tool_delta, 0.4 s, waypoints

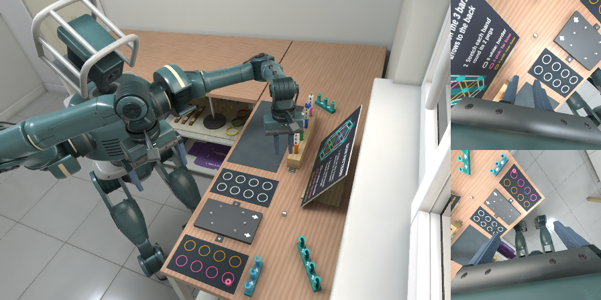R -225 538 503, 0 100 0, -81 0 -59, 110. L 91 704 707, 0 99 -14, -100 0 2, 30. Base. Camera 1638, -9 69 72, 99 13 0

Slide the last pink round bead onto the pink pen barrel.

R500500500 L615571566500500500500 B500500500
